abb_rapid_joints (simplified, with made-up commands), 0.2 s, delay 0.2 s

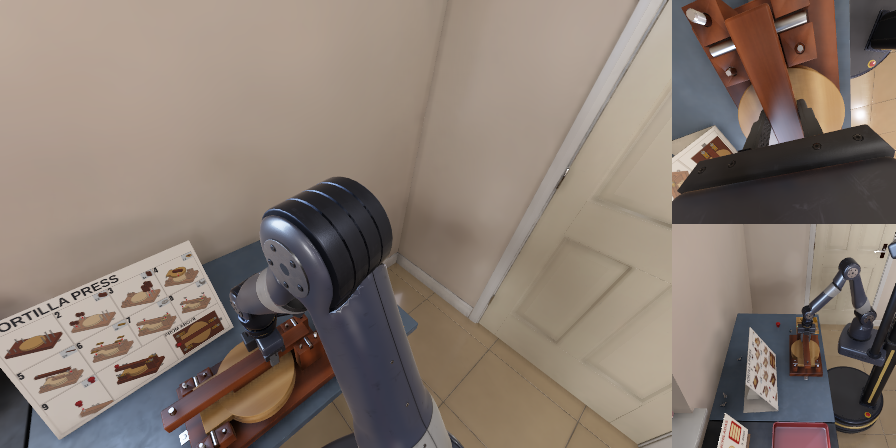R joints -33 33 104 0 42 -80, 377 211 913, 0 0 -100, -92 -39 0, 39. Torso joints 527. Base. Camera 25 133 1566, 76 -20 -61, -25 -97 0
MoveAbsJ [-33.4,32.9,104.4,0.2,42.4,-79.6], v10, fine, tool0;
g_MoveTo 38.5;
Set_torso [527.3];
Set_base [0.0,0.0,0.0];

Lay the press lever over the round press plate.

MoveAbsJ [-33.4,33.0,104.3,0.2,42.4,-79.6], v10, fine, tool0;
g_MoveTo 49.7;
Set_base [0.2,-0.2,0.0];
